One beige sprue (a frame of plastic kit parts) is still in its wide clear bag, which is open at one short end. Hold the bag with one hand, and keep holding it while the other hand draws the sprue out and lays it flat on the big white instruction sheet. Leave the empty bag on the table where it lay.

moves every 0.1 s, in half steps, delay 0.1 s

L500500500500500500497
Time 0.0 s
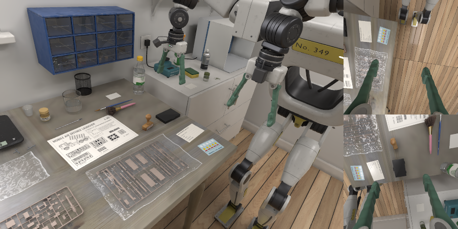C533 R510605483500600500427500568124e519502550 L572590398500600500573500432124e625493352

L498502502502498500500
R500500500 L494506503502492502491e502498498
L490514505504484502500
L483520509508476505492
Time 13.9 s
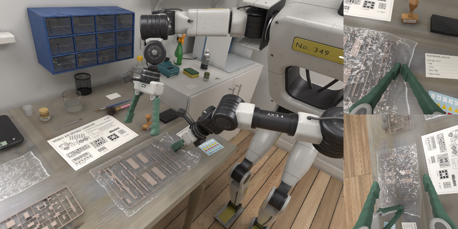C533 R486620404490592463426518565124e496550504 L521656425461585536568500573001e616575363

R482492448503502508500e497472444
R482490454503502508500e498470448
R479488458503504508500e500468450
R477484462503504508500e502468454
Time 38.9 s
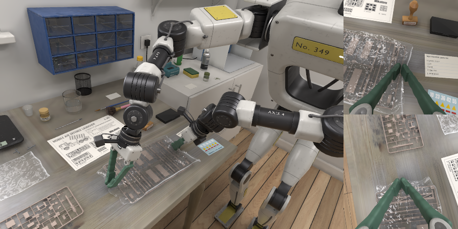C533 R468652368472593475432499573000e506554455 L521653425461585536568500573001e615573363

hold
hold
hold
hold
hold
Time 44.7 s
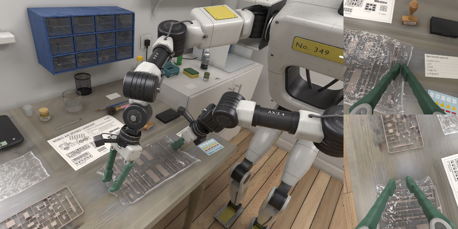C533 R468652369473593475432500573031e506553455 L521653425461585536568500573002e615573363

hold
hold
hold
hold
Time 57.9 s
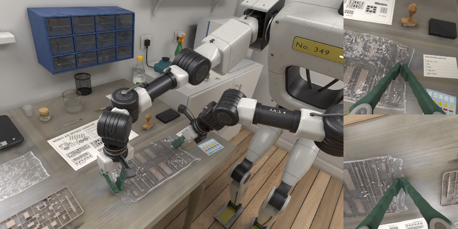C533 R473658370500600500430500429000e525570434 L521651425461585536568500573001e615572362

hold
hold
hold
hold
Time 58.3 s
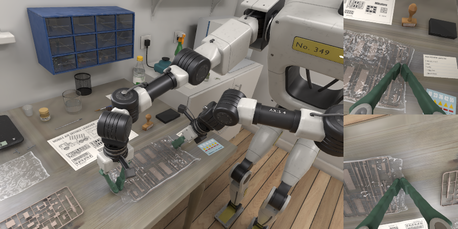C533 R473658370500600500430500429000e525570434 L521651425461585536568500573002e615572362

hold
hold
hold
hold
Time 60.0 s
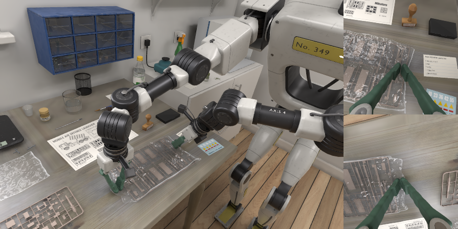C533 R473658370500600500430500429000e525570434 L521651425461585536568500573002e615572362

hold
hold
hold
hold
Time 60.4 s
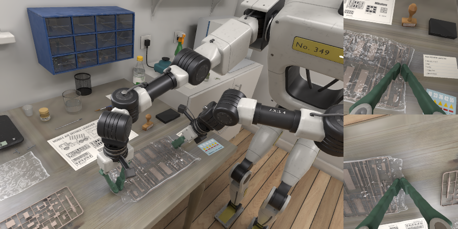C533 R473658370500600500430500429000e525570434 L521651425461585536568500573002e615572362

hold
hold
hold
hold
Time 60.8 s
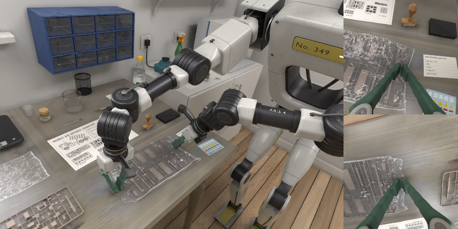C533 R473658370500600500430500429000e525570434 L521651425461585536568500573002e615572362

hold
hold
hold
hold
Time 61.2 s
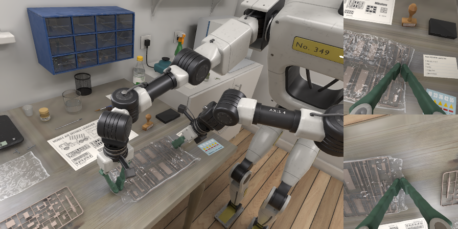C533 R473658370500600500430500429000e525570434 L521651425461585536568500573002e615572362

hold
hold
hold
hold
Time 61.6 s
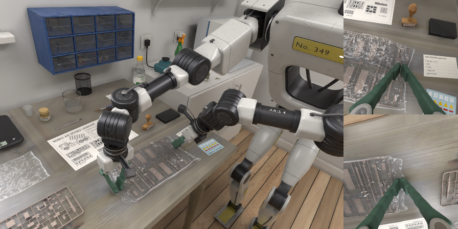C533 R473658370500600500430500429000e525570434 L521651425461585536568500573002e615572362

hold
hold
hold
hold
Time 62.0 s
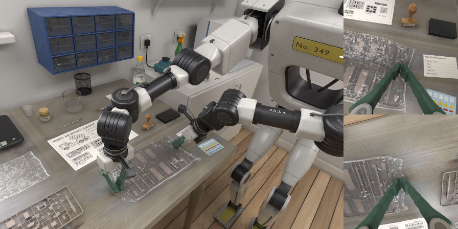C533 R473658370500600500430500429000e525570434 L521651425461585536568500573002e615572362

hold
hold
hold
hold
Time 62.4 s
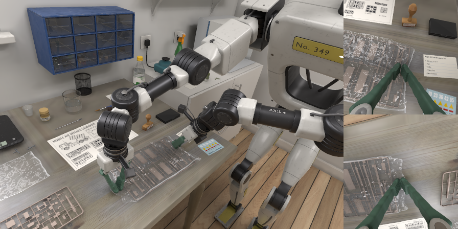C533 R473658370500600500430500429000e525570434 L521651425461585536568500573002e615572362

hold
hold
hold
hold
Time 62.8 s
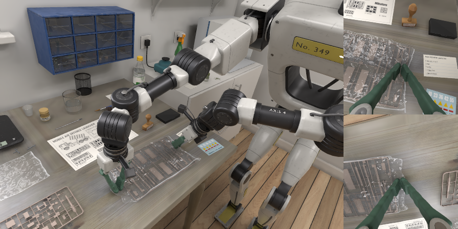C533 R473658370500600500430500429000e525570434 L521651425461585536568500573001e615572362

hold
hold
hold
R505506506502500498513
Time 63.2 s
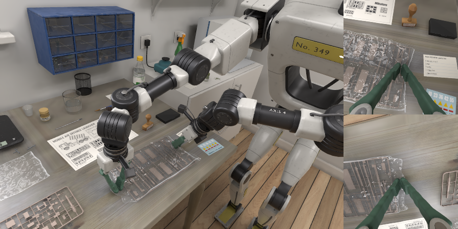C533 R473658370500600500430500429000e525570434 L521651425461585536568500573002e615572362

R509504511502500498520
R509504511502500498500
R507504509502500498527
R509506509
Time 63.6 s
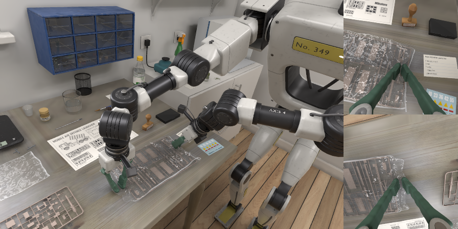C533 R474657371501600501430501429013e525571435 L521651425461585536568500573002e615572362

R509508511500500500515
R507508511500500500500
R507508511500500498508
R507508509
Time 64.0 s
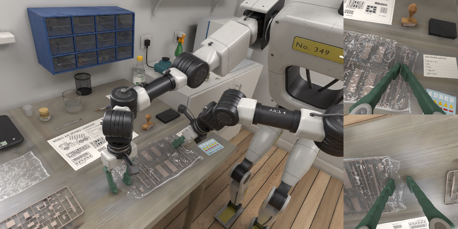C533 R475657372501600501430501429036e525574437 L521651425461585536568500573002e615572362

R507508507
R506508504
hold
hold
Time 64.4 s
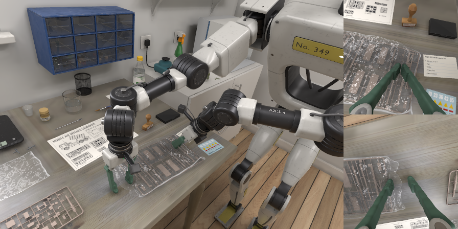C533 R476657373501600501430501429041e525575438 L521651425461585536568500573001e615572362

hold
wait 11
R504496502500502502500
R504486504498504504482
R505484506
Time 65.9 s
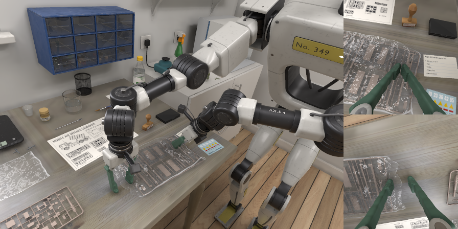C533 R477656373501600501429501430041e525576438 L521651425461585536568500573001e615572362

R511494513500500500466
R513500513
R513504513500500498481
R509506511
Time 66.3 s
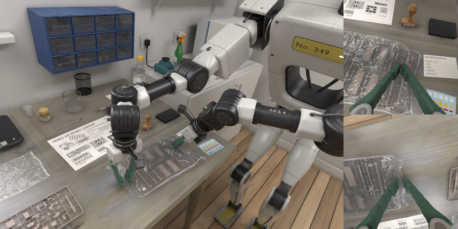C533 R479655376500600500429500430005e526581440 L521651425461585536568500573001e615572362

R505510506
R502514502
R500514500
R498512498
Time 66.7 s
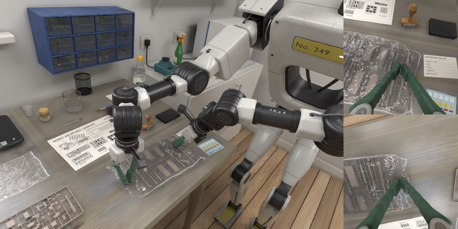C533 R480656377500600500428500430000e527583441 L521651425461585536568500573001e615572362

R497508494
R493508485
R490508479
R486506475
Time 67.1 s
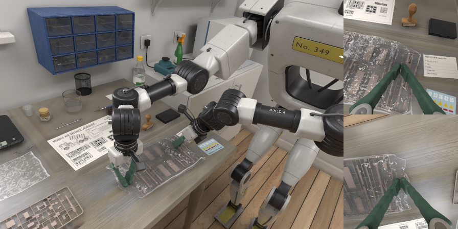C533 R479658375500600500428500430000e526581440 L521651425461585536568500573001e615572362

R484508473
R484508473
R486506477
R491506485500500502500
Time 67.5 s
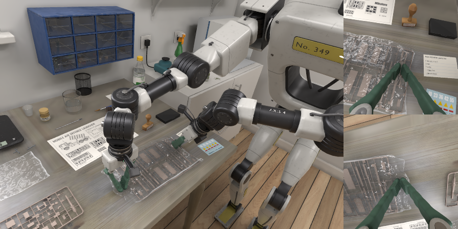C533 R476658370501600500428501430000e525572436 L521651425461585536568500573001e615572362

hold
hold
hold
hold
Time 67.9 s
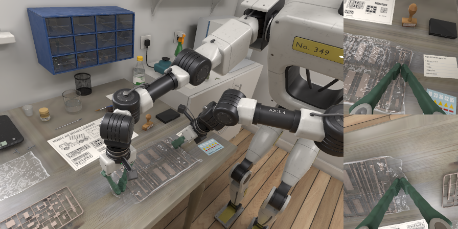C533 R475658368500600500428500430000e525570434 L521651425461585536568500573001e615572362

hold
hold
hold
hold
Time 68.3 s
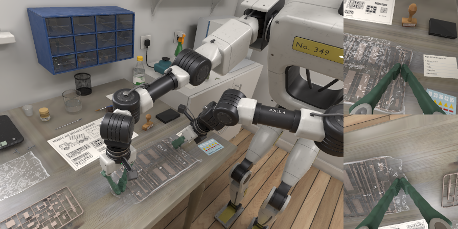C533 R475658368500600500428500430000e525570434 L521651425461585536568500573001e615572362

hold
hold
hold
hold
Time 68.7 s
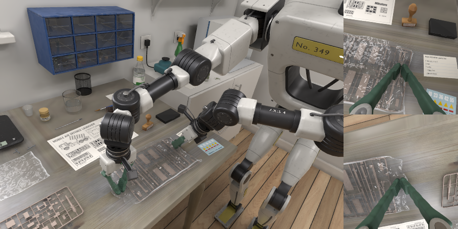C533 R475658368500600500428500430000e525570434 L521651425461585536568500573001e615572362

hold
hold
hold
hold
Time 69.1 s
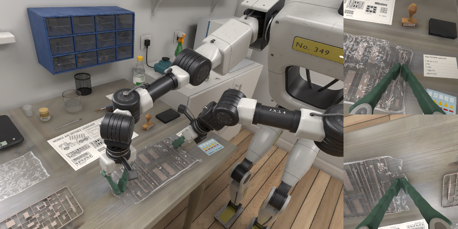C533 R475658368500600500428500430000e525570434 L521651425461585536568500573001e615572362

hold
hold
hold
hold
hold
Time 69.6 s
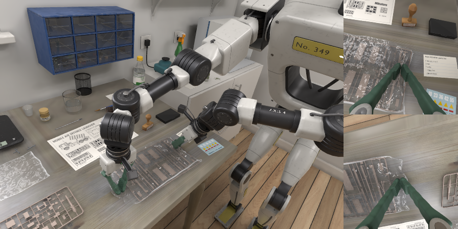C533 R475658368500600500428500430000e525570434 L521651425461585536568500573001e615572362

hold
hold
hold
hold
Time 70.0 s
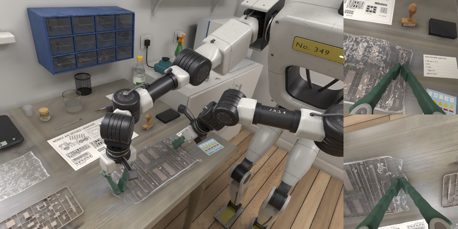C533 R475658368500600500428500430000e525570434 L521651425461585536568500573001e615572362

hold
hold
hold
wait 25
R498508500502500496500
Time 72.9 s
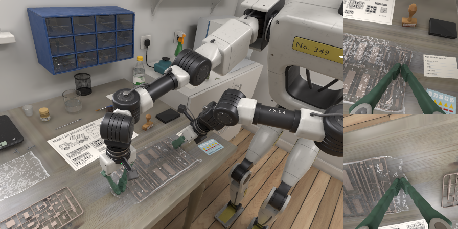C533 R475658368500600500428500430000e525570434 L521651425461585536568500573001e615572362

R500508502506500495513
R504508504506500495500
R506508504504500496519e508512501 L502500500
R506510504e505528510
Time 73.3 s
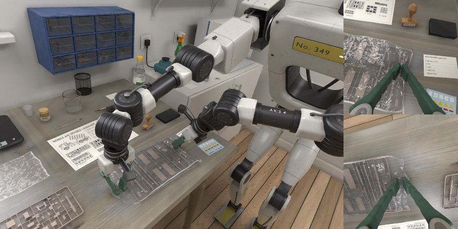C533 R475657369503600503428505430013e526565431 L521651425461585536568500573001e615572362

R507512507500500500508e503538516 L502502500
R509510509 L502502500
R509512511500500500509 L504502500
R509510511
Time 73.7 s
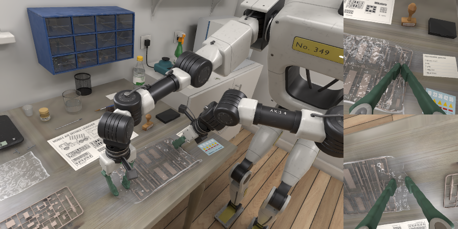C533 R476657369502600502429503430027e526571433 L522651425461585536568500573001e616572361

R509512513500500500509 L502500498
R509510511
R509510511502500498508 L500500498
R509510507 L502502498
